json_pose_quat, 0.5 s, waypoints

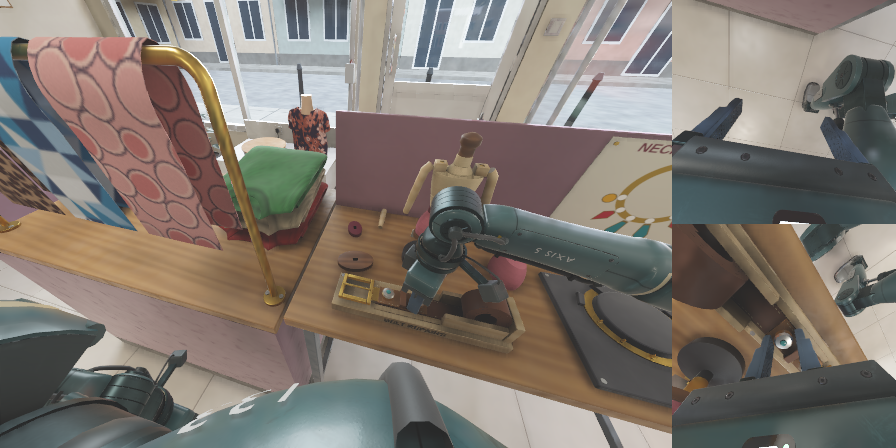R 379 -73 826, 0 0 -100, -90 43 0, 31. L 105 340 607, -1 0 -100, -1 -100 0, 110. Base. Camera 111 22 1220, 73 19 -65, 26 -97 0
{"right": {"position": [0.379, -0.073, 0.826], "rotation": [0.001, 0.532, -0.847, 0.002], "gripper": 0.031}, "left": {"position": [0.105, 0.340, 0.607], "rotation": [0.001, 1.000, -0.003, -0.004], "gripper": 0.110}, "base": [0.000, 0.000, 0.000]}

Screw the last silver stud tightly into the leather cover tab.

{"right": {"position": [0.366, -0.080, 0.894], "rotation": [0.004, 0.532, -0.847, 0.001], "gripper": 0.056}}
